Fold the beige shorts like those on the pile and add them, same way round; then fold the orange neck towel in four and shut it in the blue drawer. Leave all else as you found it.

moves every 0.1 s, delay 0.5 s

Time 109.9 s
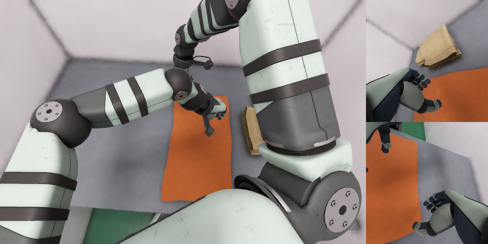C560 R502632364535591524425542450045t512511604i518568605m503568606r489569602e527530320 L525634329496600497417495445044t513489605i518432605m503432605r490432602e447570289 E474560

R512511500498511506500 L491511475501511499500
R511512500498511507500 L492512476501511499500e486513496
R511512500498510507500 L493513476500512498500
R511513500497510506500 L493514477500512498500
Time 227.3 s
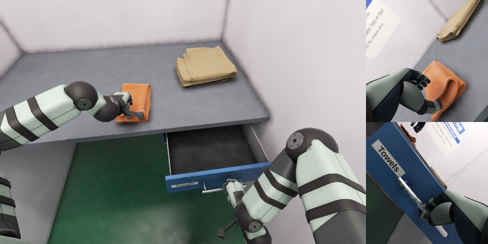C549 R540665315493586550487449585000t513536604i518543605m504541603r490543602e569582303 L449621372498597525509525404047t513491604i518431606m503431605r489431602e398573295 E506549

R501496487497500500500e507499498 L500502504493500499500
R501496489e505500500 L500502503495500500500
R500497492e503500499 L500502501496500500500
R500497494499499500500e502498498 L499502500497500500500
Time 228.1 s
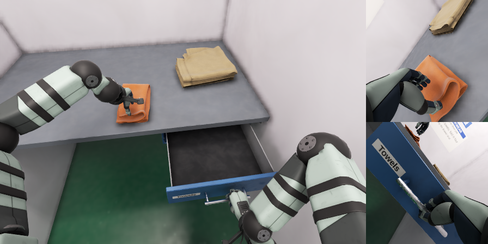C549 R542665305494590543487457589000t513535604i518543606m504540603r489542602e575583301 L448623377499600504509504400047t513491604i518431606m503431605r489430602e406570301 E506549

hold
hold
Ri498480490m500496497
hold
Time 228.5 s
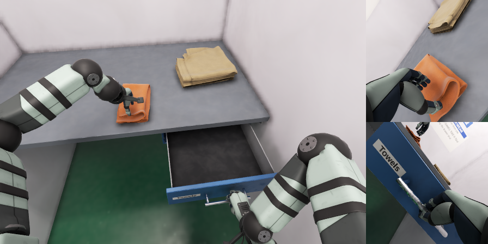C549 R542666304493591542486458590000t513535604i518543606m504540603r489542602e576584301 L448624377500600502509502400047t513491604i518431606m503431605r489430602e407570302 E506549

L499499498
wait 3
L500500500
L500503501
L500506502
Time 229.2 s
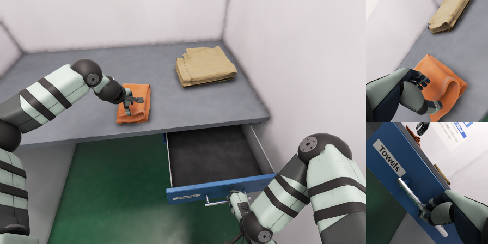C549 R542666304493591542486458590000t513535604i518543606m504540602r489542602e576584301 L447624377500600502509502400047t513491604i518431606m503431605r489430602e407570302 E506549

L499508502
L499509502499500500500
L499511502
L500512501
L500512500
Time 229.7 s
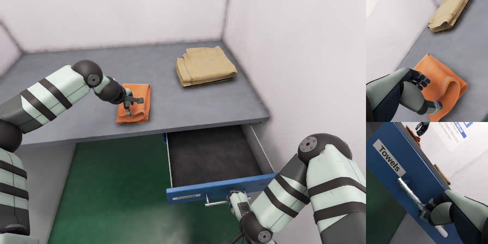C549 R542666304493591542486458590000t513535604i518543606m504540602r489542602e576584301 L447625378500600502509502400047t513491604i518431606m503431605r489430602e407570302 E506549

L500510499
L500507499
L499505498i500499500
L499505498
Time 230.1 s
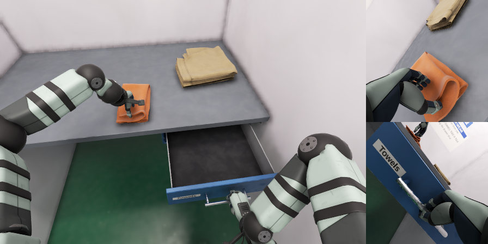C549 R542666304493591542486458590000t513535604i518543606m504540602r489542602e576584301 L447630379499600500509501400047t513491604i518431606m503431605r489430602e408572303 E506549

L500505498
L500505498
hold
Li501498499
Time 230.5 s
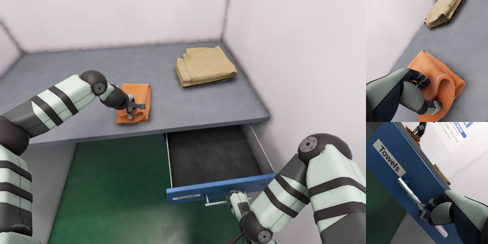C549 R542666304493591542486458590000t513535604i518543606m504540602r489542602e576584301 L447634380500600501509501400047t513491604i517432606m503431605r489431602e408574303 E506549

hold
Lt499500500m500499500
Lt500498500i500501500m500501500r500502500
Lt500495500i500505501m500504501r500505500
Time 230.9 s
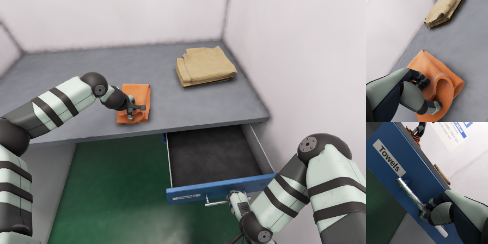C549 R542666304493591542486458590000t513535604i518543606m504540602r489542602e576584302 L447634380500600502509502400047t513491604i517432606m503431605r489431602e408575303 E506549

L500503497
L500503496t500495500i500505500m500504500r500505500
L499503495t500496500i500505500m500505500r500505500
L499504495t500496500i500505500m500505500r500505500
L500504495t500496500m500505500r500505500
L500504495t500496500i500505500m500505500r500506500
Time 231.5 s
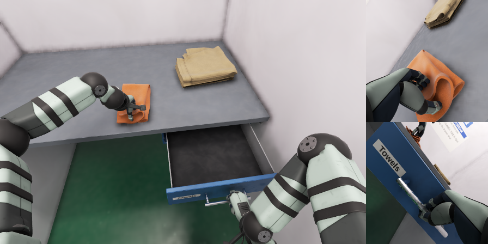C549 R542666304493591542486458590000t513535604i518543606m504540602r489542602e576584302 L447634380499600502509502400046t513491604i518432604m503432605r489431602e408575303 E506549

Rt505527486i498480489m500495496 L500504495t500496500i500505500m500505500r500506500
L499504495t500495500i500505500m500505500r500506500
L499504495i500505500m500505500r500506500
L499504495t500495500i500506500m500505500r500506500
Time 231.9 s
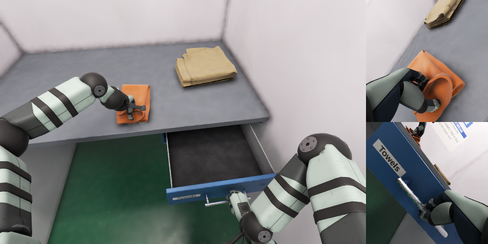C549 R542666304493591542486458590000t513535604i518543606m504540602r489542602e576584302 L447634379500600502509502400037t513486604i517436605m503436605r489438602e407575303 E506549

L500504495t500495500i500506500m500505500r500506499
L500504495t500494500i500506500m500505500r500507499
L500504495t500494500i500507500m500505500r500506499
Lt500493500i500507500m500505500r500506500
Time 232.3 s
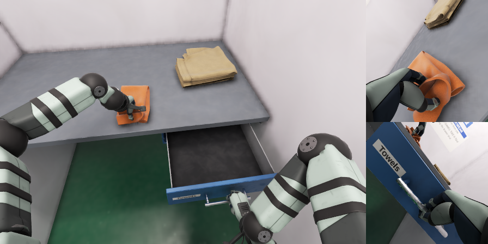C549 R542666304493591542486458590000t513535604i518542605m503539602r489542602e576584302 L447634379500600502509502400030t512483605i517440605m503441605r489444603e407575303 E506549

L499504496t500496499i500508499m500505500r500506500
Li500503499m500506500r500506500
Lm500506500r501507499
Lm500507499r501508499
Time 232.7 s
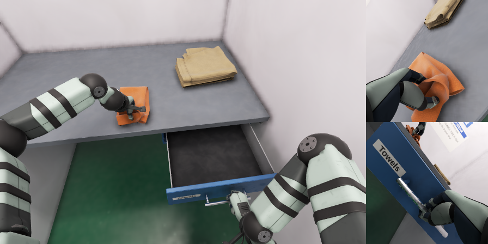C549 R542666304493591542486458590000t513535604i518542605m503539601r489542602e576584302 L448634378500600502509502400022t512480605i517444606m503445605r489449602e407575302 E506549

Lt501488497i500507498m500503498r501501499
Lt503471491i500516495m501507496
Lt505458481i499523490m501511494
Lt506457477i499524488m501512494
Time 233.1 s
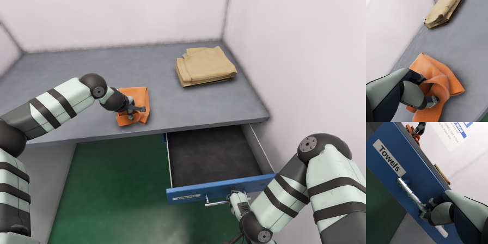C549 R542666304493591542486458590000t513535604i518542605m503539601r489542602e576584302 L448634378500600502509502400019t512480605i517448606m503449606r489454603e406574302 E506549

Lt506459477i498523488m500513494r500502499
Lt506459477i498524488r500504499
Lm501514493
L499503498t506459476i498525487m502514493r500505499
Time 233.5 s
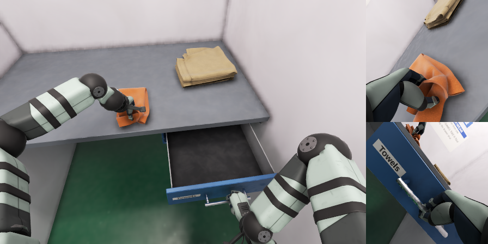C549 R542666304493591542486458590000t513535604i518542605m503539601r489542602e576584302 L447634378500600502509502400015t512479605i517450605m503452605r490456603e406574302 E506549

L499502498i499526487m501515493r501508496
L499501498i498525487m497514494
L500500497t505458475r502508496
L500498497t506457475i498525487r502506497
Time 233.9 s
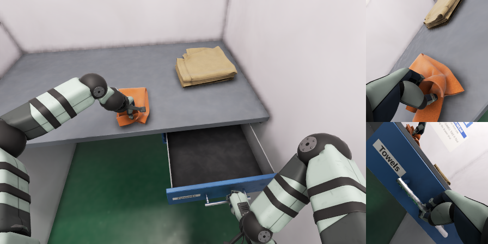C549 R542666304493591542486458590000t513535604i518542605m503539601r489542602e576584302 L448634378500600501509501400009t512474604i518452605m502453605r489455603e406574302 E506549

L499495498m501515493
L499491498t506456474i498526486
L499488499
L500485500r500503498
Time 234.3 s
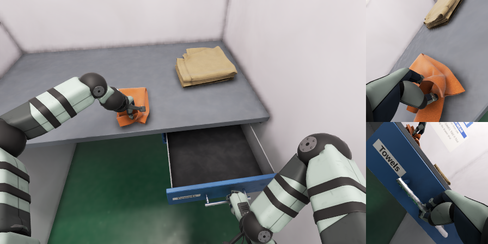C549 R542666304493591542486458590000t513535604i518542605m503539601r489542602e576584302 L447634378500600501509501400008t513475605i518453605m507454605r489458602e407574302 E506549

L500485500i498526486m501515492e504497503
L500485500
L500486499
L500490499t506456474i498527486
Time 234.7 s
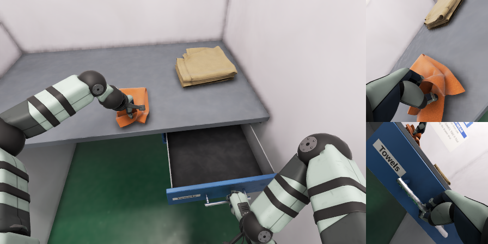C549 R542666304493591542486458590000t513535604i518542605m503539601r489542602e576584301 L447632377499600501508501400007t513475605i518454606m503455606r490460601e407573302 E506549

hold
hold
Rt505527486m501494496r500499500 Lt505456474i498528485
hold
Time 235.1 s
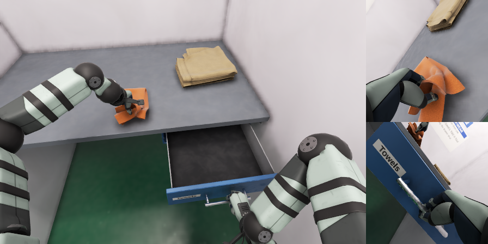C549 R542666304493591542486458590000t513535604i518542605m503539601r489542602e576584301 L447626378500600501509501400007t514475605i518454606m504455606r490460601e407571302 E506549

Rm501495497
Rt504527486m498499499r501497499 Lm501516491
L500498499
Rm498498499 L500495499t505455473
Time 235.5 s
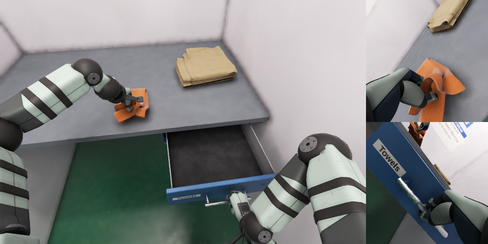C549 R542666304493591542486458590000t513535604i518542605m503539601r489542602e576584301 L447624378500600501508501400007t514474605i518454606m504455606r490460601e407570302 E506549

Rm500497499 L500491500501500500500
L500487501
Rm500497498 L499483501501501500500i498529484
L500480501502502500500
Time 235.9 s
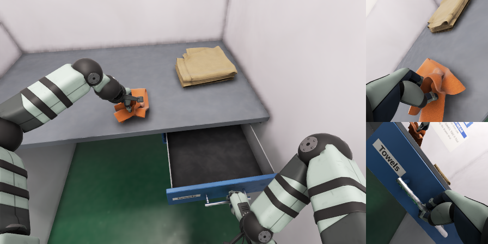C549 R542666304493591542486458590000t514535604i518542605m506540602r489542602e576584301 L447624378500600501508501400007t514474605i518454606m504455606r490460601e407570302 E506549

Rt505527486 L500478501502502500500
L500477501e504485500
L500477501501501500500e504482499
L501477500502502500500e503482498
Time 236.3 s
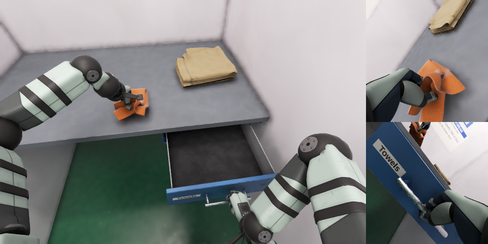C549 R542666304493591542486458590000t513535604i518542605m504540602r490542602e576584301 L447621379500600501508501400006t514474605i517454607m503455606r490460600e408569303 E506549

L501478499502502500500
L501477498502503500500
L502477498502505500500
L502476497502505500500e501485496
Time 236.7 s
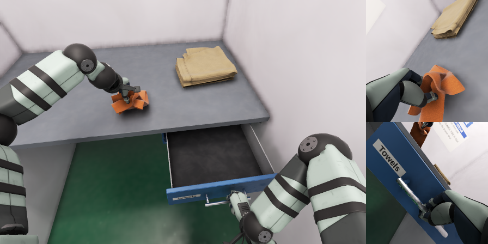C549 R542666304493591542486458590000t513535604i518542605m503540602r490542602e576584301 L447613380500600503506503400006t514474605i517453607m503455606r490460600e408564302 E506549

L503476497502505500500
L505477496502505500500
L505478497502506500500
L506479497502506500500
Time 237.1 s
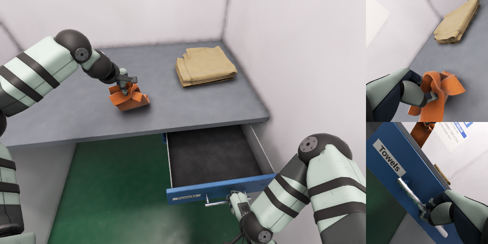C549 R542666304493591542486458590000t513535604i518542605m503540602r490542602e576584301 L448604381500600506502506400006t514473605i517453607m503455606r490460600e408558301 E506549

L507480496502506500500m502517491
L509482494502508500500t504456473
L511483493502510500500
L512486492502510499500
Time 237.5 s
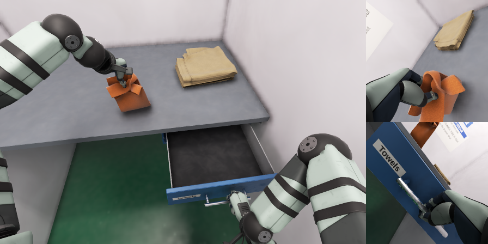C549 R542666304493591542486458590000t513535604i518542605m503540602r490542602e576584301 L449595380501600508495508400006t515473605i517453607m503455606r490460600e408552299 E506549

L512489493502508499500
Ri498482490m501496497 L509492494502506500500
L506494495501504500500
L503497496
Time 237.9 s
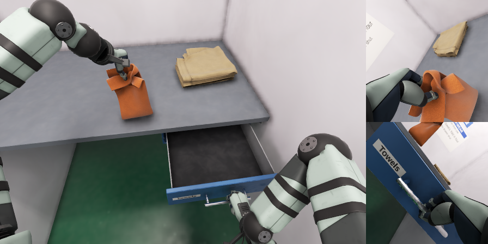C549 R542666304493591542486458590000t513535604i518542605m503540602r490542602e576584301 L452587379501599511485511402006t516473605i517453607m503456607r490461600e408549298 E506549

hold
hold
L500499498
hold
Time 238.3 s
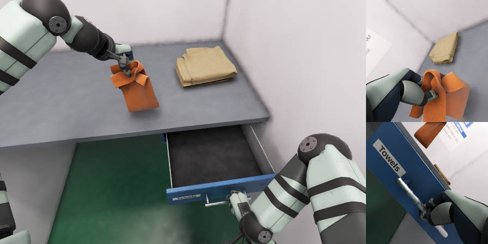C549 R542666304493591542486458590000t513535604i518542605m503540602r490542602e576584301 L457582377503599513473513405005t517472605i517453607m503456607r490462600e408548297 E506549

L500499498501500500500
hold
hold
hold
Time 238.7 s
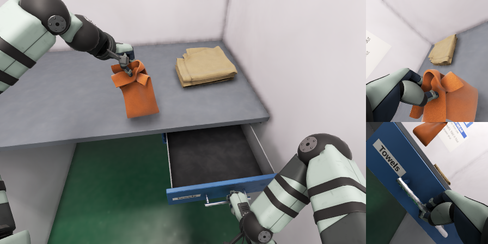C549 R542666304493591542486458590000t513535604i518542605m504540602r490542602e576584301 L458582377504599513471513405005t517472605i517453607m503456607r490462600e408548297 E506549

hold
hold
hold
hold
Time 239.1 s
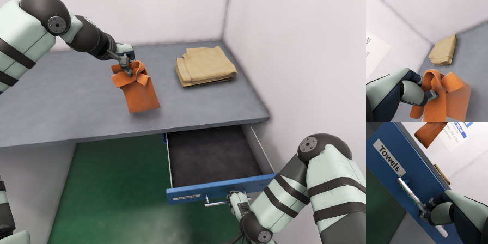C549 R542666304493591542486458590000t513535604i518542605m504540602r490542602e576584301 L458582377504599514471514405005t517472605i517453607m503456607r490462600e408548297 E506549

hold
Ri498483491
hold
hold
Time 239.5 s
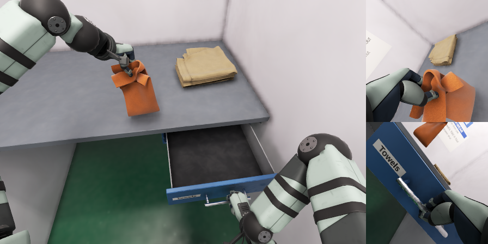C549 R542666304493591542486458590000t513535604i518542605m504540602r490542602e576584301 L458582377504599514471514405005t517472605i517453607m503456607r490462600e408548297 E506549

hold
hold
hold
hold
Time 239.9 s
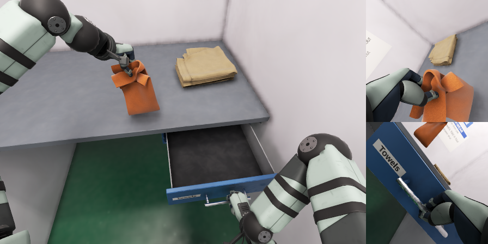C549 R542666304493591542486458590000t513535604i518542605m504540602r490542602e576584301 L458582377504599514471514405005t517472605i517453607m503456607r490462600e408548297 E506549

hold
hold
hold
hold
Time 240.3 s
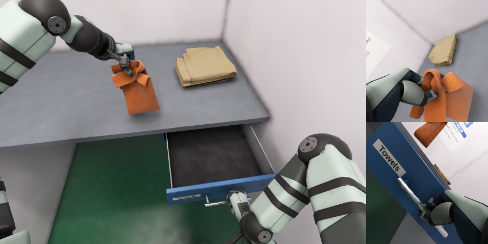C549 R542666304493591542486458590000t513535604i518542605m504539602r490542602e576584301 L458582377504599514471514405005t517472605i517453607m503456607r490462600e408548297 E506549

hold
hold
hold
hold
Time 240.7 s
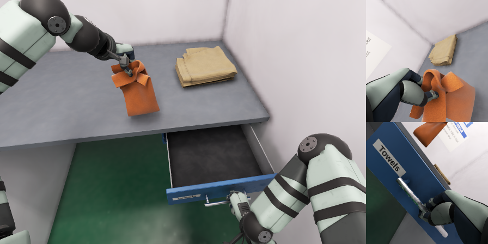C549 R542666304493591542486458590000t513535604i518542605m504539602r490542602e576584301 L458582377504599514471514405005t517472605i517453607m503456607r490462600e408548297 E506549

hold
hold
hold
hold
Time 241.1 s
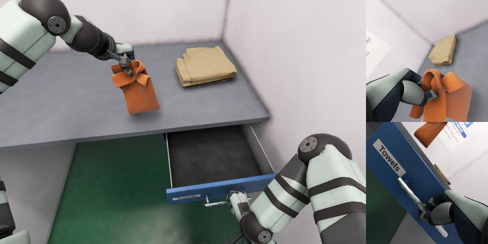C549 R542666304493591542486458590000t513535604i518542605m504539602r490542602e576584301 L458582377504599514471514405005t517472605i517453607m503456607r490462600e408548297 E506549

Rt506526487m500495497r500497498
hold
hold
L503498497500502500500
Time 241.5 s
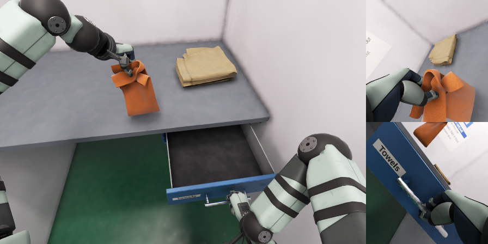C549 R542666304493591542486458590000t513535604i518542605m504539602r490542602e576584301 L458582377504599514471514405005t517472605i517453607m503456607r490462600e408548297 E506549

L507498495500504500500
L512499494500506500500
L515499493500508500500
L519499491500510500500
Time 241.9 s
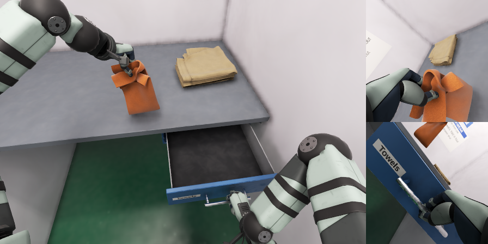C549 R542666304493591542486458590000t513535604i518542605m504539602r489541602e576584301 L458582377504599514471514405005t517472605i517453607m503456607r490462600e408548297 E506549

L521499490501511500500
L522499490501511500500
L522499490500511500500e507504506
L522500490500511499500t501457473
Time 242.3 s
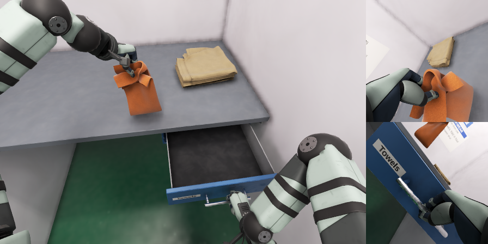C549 R542666304493591542486458590000t513535604i518542605m504539602r489541602e576584301 L461582376504599513466514407005t517472605i517453607m503456607r490462600e408548297 E506549

L522500490500511499500
L522500490500512500500
L523499489500512500500
L524500489500511500500
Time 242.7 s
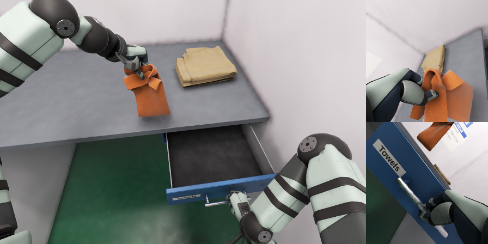C549 R542666304493591542486458590000t513535604i518542605m504539602r489541602e576584301 L469582373506599513453514413004t519472605i517453607m503457607r490462599e409548298 E506549

L523500490500511500500i498531484
L524500490500511500500
L523500489500511500500
L524501488500511500500
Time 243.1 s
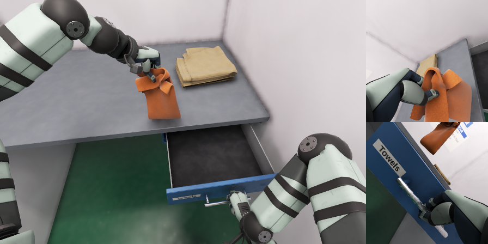C549 R542665304493591542486458590000t513535604i518542605m504539602r489541602e576584301 L479582369509599511439514422003t520471605i517452607m503457606r490462599e412548300 E506549

Ri498483492m500495496r501498499 L524501488500511500500e515503508
L525502488500512500500
L525503488500512500500
Rm501494495 L525503488500511500500
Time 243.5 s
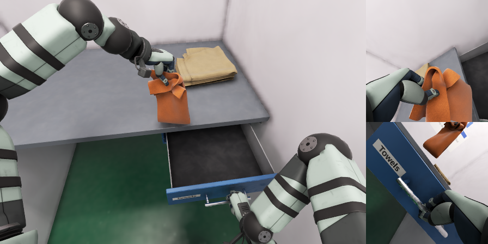C549 R542666304493591542486458590000t513535604i518542605m504539602r489541602e576584301 L489583366510599509427514433002t521470605i517453607m503458606r490462599e416548302 E506549

L525503488500511500500
L525504488500511500500
Rt505527486m499496497 L525504488500511500500
Rm499497498 L525504489500511500500
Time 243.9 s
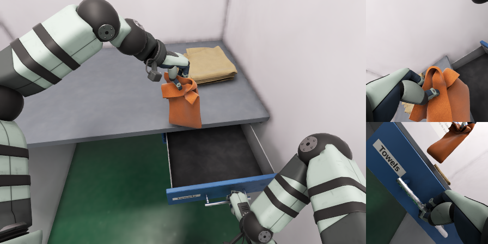C549 R542665304493591542486458590000t513535604i517542605m503539601r489541602e576584301 L500583362511599507417513446001t522470605i517453607m503459606r490462599e422548305 E506549

L525505489500512500500
Rm501494496 L526506490500511500500t497459474
L526506491500511500500e527505506
L525506493500511500500
